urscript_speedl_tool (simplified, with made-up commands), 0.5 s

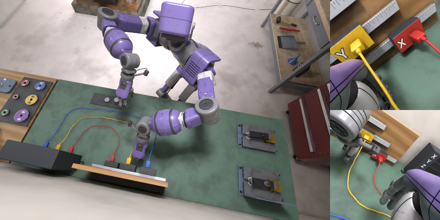R -169 727 376, 0 100 0, -43 0 -90, 48, tips 15 15 124, 24 78 126, 6 78 125, -10 40 66. L -111 862 117, 0 100 0, 28 0 96, 12, tips 15 -33 123, 24 -61 125, 6 -59 125, -10 -40 63. Base. Camera 878, 4 91 40, 100 -4 0

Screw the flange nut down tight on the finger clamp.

right: speedl(in_tool([0.000, 0.000, 0.000, 0.00, 0.00, 0.00]), a=5)
right: rq_move(128)
right: set_thumb([0.000, 0.000, 0.000])
right: set_index([0.000, 0.000, 0.000])
right: set_middle([0.000, 0.000, 0.000])
right: set_ring([0.000, 0.000, 0.000])
left: speedl(in_tool([-0.009, 0.023, -0.038, 0.00, 0.00, 0.00]), a=5)
left: rq_move(255)
left: set_thumb([-0.002, 0.010, 0.005])
left: set_index([0.000, 0.000, 0.000])
left: set_middle([0.000, -0.004, 0.001])
left: set_ring([0.000, -0.002, -0.008])
set_base([0.000, 0.000, 0.000])
